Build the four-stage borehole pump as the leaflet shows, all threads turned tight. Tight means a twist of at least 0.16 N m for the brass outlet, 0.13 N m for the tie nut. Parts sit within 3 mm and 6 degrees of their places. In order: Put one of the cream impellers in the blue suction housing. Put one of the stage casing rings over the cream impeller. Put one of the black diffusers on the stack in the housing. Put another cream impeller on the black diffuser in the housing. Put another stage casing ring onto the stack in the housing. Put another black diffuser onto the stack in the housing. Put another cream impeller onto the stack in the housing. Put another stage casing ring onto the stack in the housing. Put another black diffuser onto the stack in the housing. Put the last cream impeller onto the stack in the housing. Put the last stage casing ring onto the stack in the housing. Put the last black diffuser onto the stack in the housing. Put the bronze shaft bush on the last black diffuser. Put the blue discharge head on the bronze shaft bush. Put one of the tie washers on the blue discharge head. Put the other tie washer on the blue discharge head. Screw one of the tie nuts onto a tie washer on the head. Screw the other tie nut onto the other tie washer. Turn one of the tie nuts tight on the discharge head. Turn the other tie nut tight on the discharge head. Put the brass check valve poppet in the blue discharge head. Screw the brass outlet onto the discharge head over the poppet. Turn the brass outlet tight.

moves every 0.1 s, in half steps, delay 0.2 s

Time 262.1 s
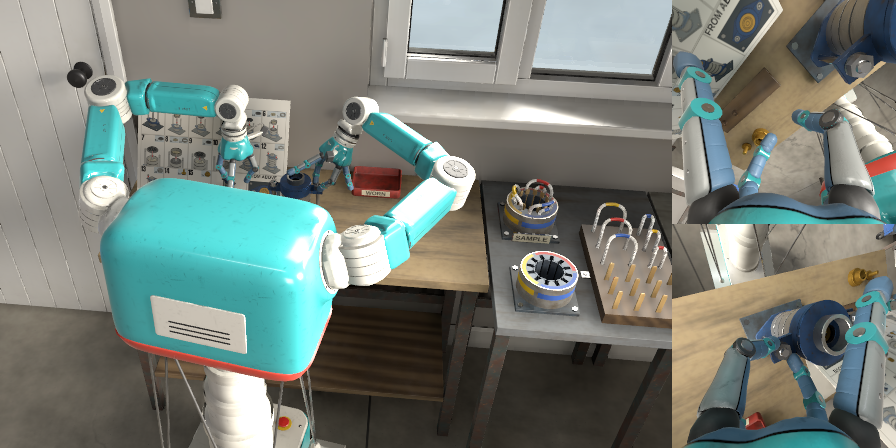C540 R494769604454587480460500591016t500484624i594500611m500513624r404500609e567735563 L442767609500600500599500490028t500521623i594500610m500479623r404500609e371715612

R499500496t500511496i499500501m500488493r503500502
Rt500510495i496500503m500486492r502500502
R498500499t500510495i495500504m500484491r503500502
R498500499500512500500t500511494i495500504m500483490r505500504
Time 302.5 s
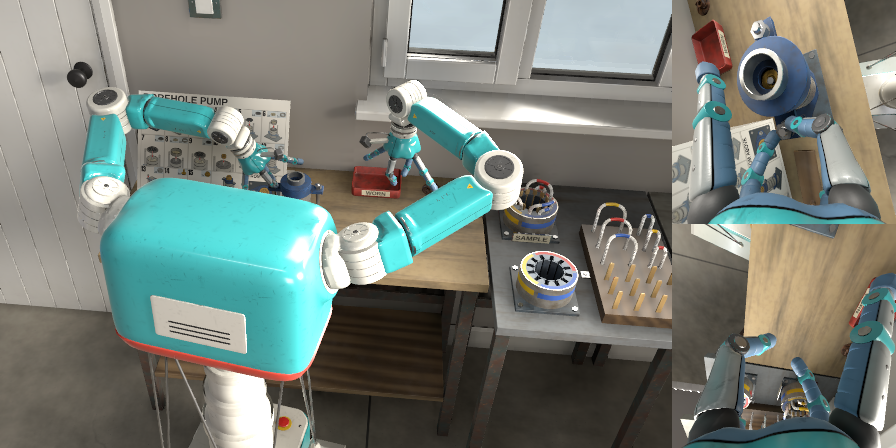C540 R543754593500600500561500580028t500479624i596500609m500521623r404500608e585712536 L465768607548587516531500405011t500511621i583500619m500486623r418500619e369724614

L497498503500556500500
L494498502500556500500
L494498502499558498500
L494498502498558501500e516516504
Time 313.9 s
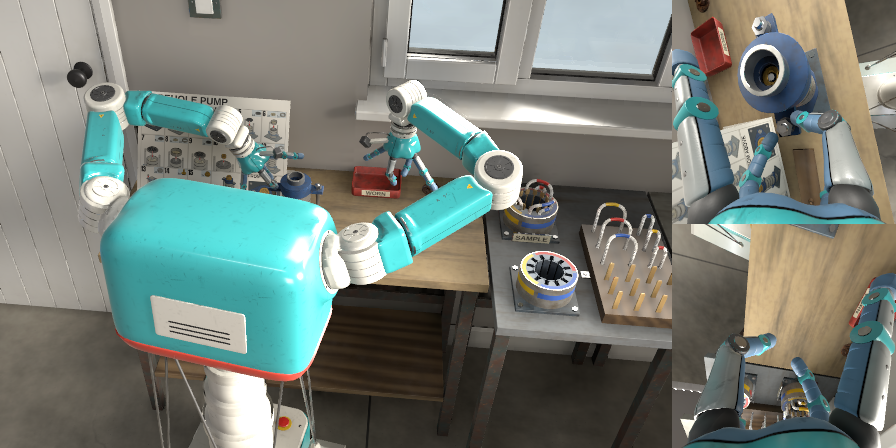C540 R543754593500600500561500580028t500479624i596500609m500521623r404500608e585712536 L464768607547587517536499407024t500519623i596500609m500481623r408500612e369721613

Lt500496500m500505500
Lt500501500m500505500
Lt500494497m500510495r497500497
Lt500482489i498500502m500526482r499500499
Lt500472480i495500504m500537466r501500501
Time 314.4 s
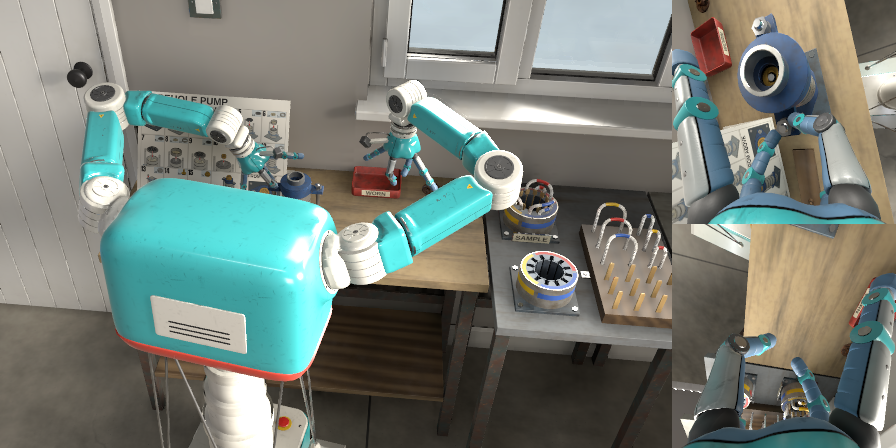C540 R543754593500600500561500580028t500479624i596500609m500521623r404500608e585712536 L464768607547587517536499407016t500516623i596500609m500487624r408500612e369721613

Lt500470477i493500505m500540460r503500502
L499498496t500471477i494500505m500540460r504500503
L497500497t500471478i495500504r504500503
L497500497500512500500i494500504r506500504
L498500499498524501500t500472479r504500503
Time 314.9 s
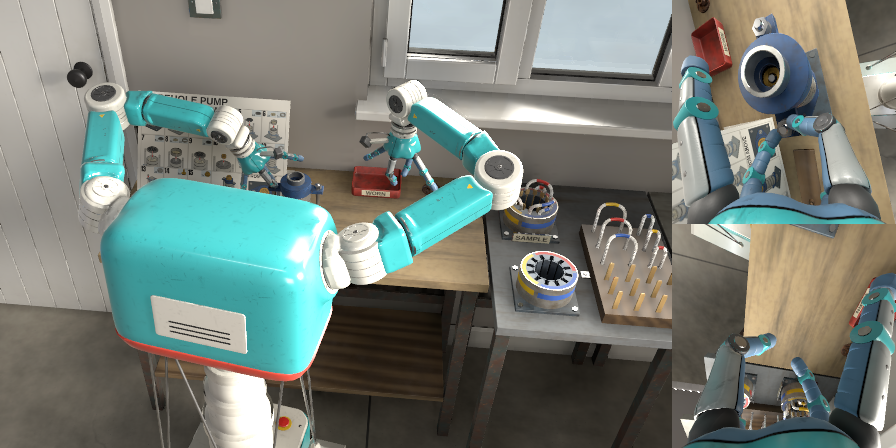C540 R543754593500600500561500580028t500479624i596500609m500521623r404500608e585712536 L464768607547587518536500407012t500513622i590500614m500487624r411500615e369721613

L498500499498530499500
L498498499498532499500i495500503
L496498499498532499500i494500503
L496498499500530500500
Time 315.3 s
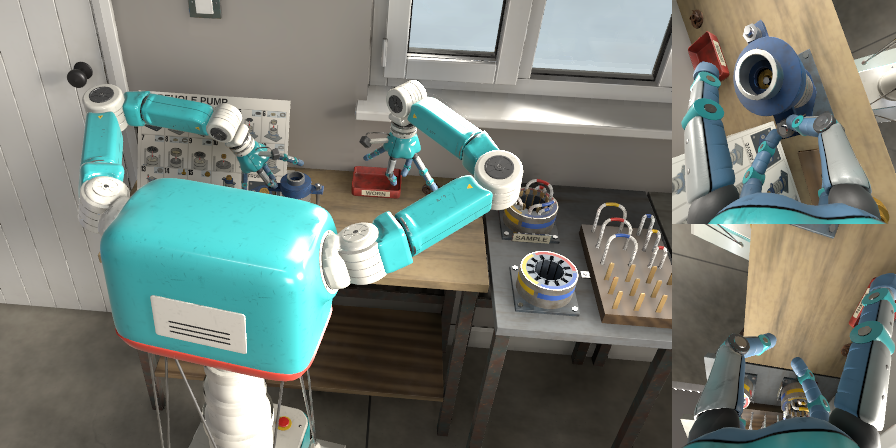C540 R543754593500600500561500580028t500479624i596500609m500521623r404500608e585712536 L465768607548587513525500403012t500513622i584500618m500487623r415500618e367722613

L498498499500520500500
Li496500502
hold
hold
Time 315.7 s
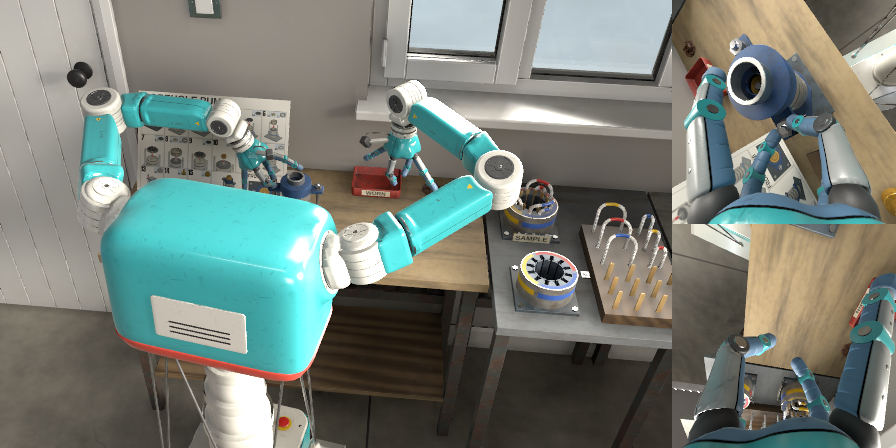C540 R543754593500600500561500580028t500479624i596500609m500521623r404500608e585712536 L465768607550587502504500400012t500513622i578500621m500488623r416500618e366724613

L498498499498510501500
L498498499498516501500
L498498499500518500500e500502500
L498498499500520500500
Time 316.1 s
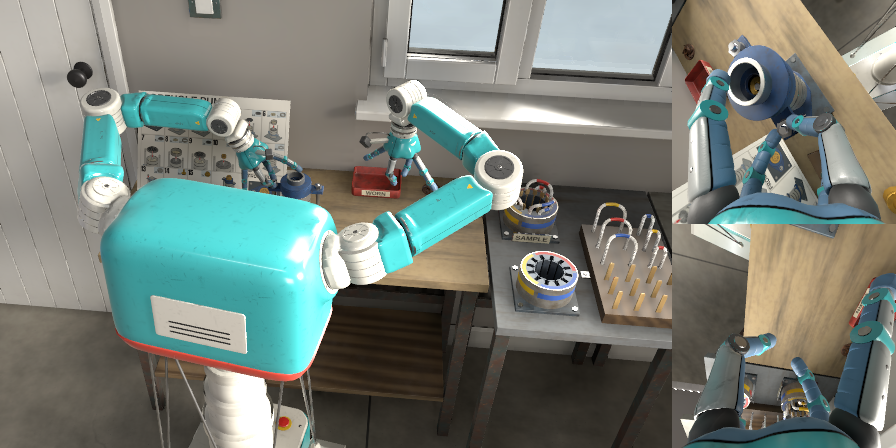C540 R543754593500600500561500580028t500479624i596500609m500521623r404500608e585712536 L465768607550587500501500400012t500513622i575500622m500488623r416500618e366724613

L496498499500520500500
L496498499498518499500
hold
L493498498500506500500
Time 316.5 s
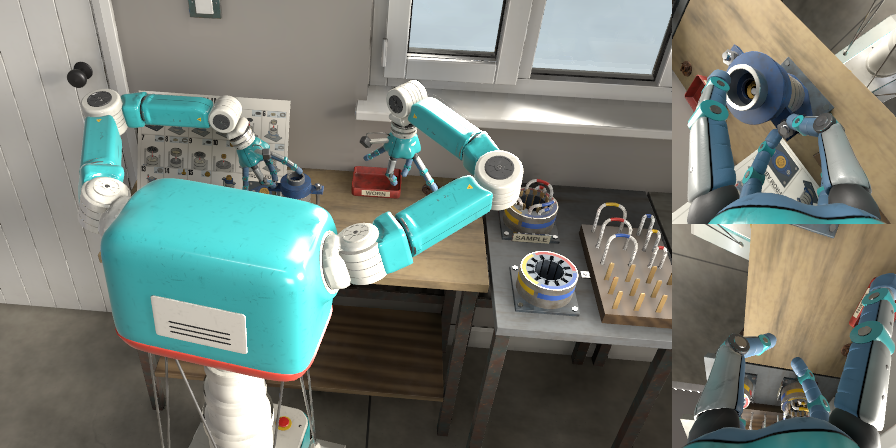C540 R543754593500600500561500580028t500479624i596500609m500521623r404500608e585712536 L465768607550587494488500401012t500513622i575500622m500488623r416500618e366725613

hold
hold
L493498498499500502500t500477484m500533473
Lt500492496m500513493
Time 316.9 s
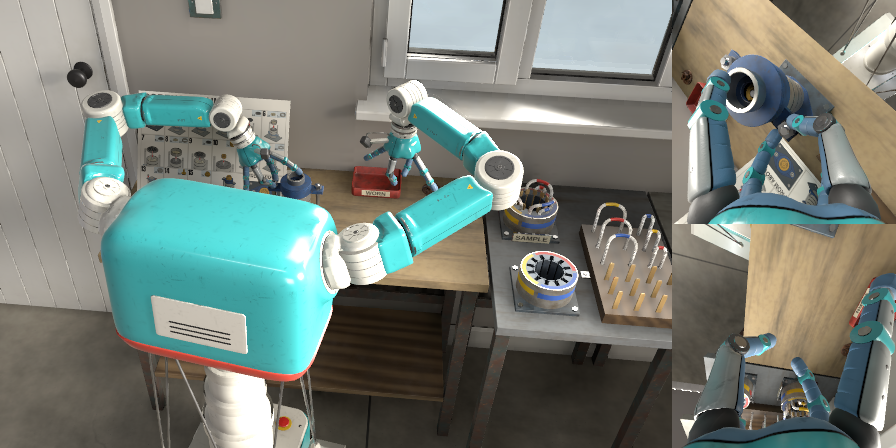C540 R543754593500600500561500579028t500479624i596500609m500521623r404500608e585712536 L465768607550586492483500401012t500513622i575500622m500488623r416500618e366726613

Lt500501500m500499500
L491492498t500502500m500498500
L487466497502492506500t500503500m500497500
L481438497502478514500t500504499m500497499
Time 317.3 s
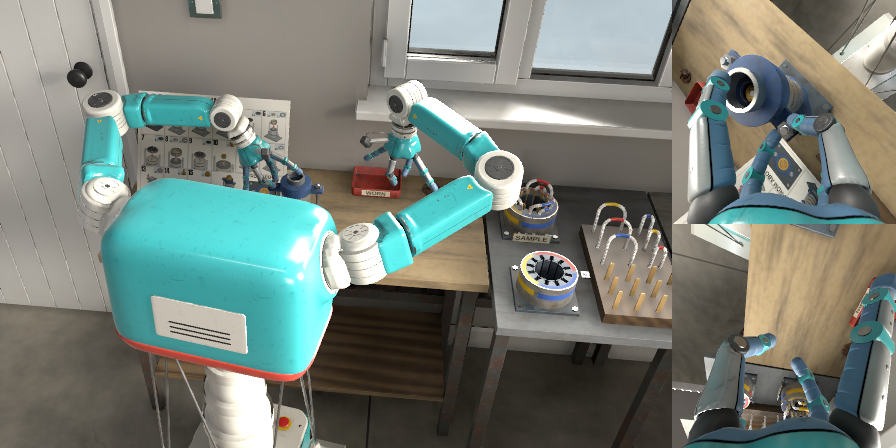C540 R543754593500600500561500579028t500479624i596500609m500521623r404500608e585712536 L465768607549587492484500401014t500514623i575500622m500487623r416500618e366726613

L453434494500456529500t500504500i510500494m500494499r494500496
L423446492497434544500i514500492m500495500r495500496e494408477
L407462492492426548500i514500491r491500493
L407476492487426545500t500501501i511500493r494500495
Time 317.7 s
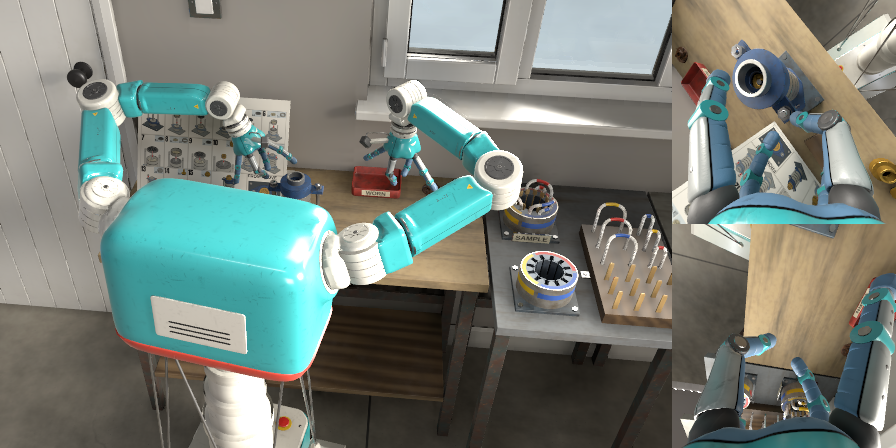C540 R543754593500600500561500579028t500479624i596500609m500521623r404500608e585712536 L459758607540592499502499400022t500519622i577500621m500483623r415500618e366716612

L428494494483438538500i509500494r494500495
L456504497484454527500i506500495
L481506497492474515500i503500497
Li503500497
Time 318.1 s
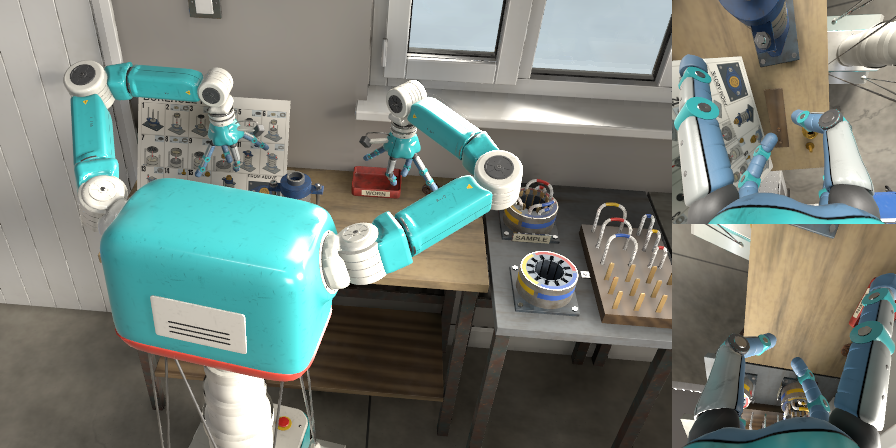C540 R543754593500600500561500580028t500479624i596500609m500521623r404500608e585712536 L439753606507600503553499415027t500520623i593500611m500480623r411500614e364703607

L499498498i503500497
hold
Lt500501500i502500498m500499500r494500495
Lt500508503i499500501m500492503r497500498
Lt500524505i492500505m500476505r505500503
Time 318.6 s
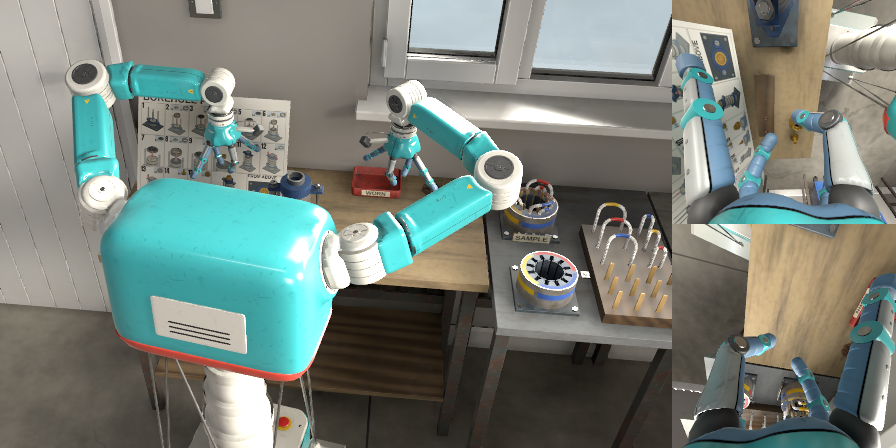C540 R543754593500600500561500580028t500479624i596500609m500521623r404500608e585712536 L436755605500600500562500422027t500521623i593500611m500480623r411500614e364703607

Lt500538502i485500509m500459502r514500508
Lt500542497i483500509m500456497r518500509
Lt500530495i487500506m500468495r513500506
Lt500517496r507500504
